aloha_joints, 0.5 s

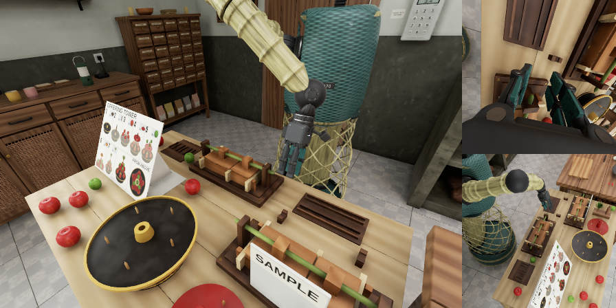R joints 128 24 41 126 80 54 27, 645 -89 128, 33 -12 -94, 88 -32 35, 38. Torso joints 591. Base. Camera 1208 -60 540, -78 -31 -54, -34 94 -5
[2.228, 0.416, 0.714, 2.192, 1.400, 0.937, 0.467, 0.34, 0.591, 0.000, 0.000, 0.000]

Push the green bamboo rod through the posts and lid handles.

[2.380, 0.457, 0.802, 2.278, 1.584, 1.012, 0.406, 1.00, 0.591, 0.000, 0.000, 0.000]
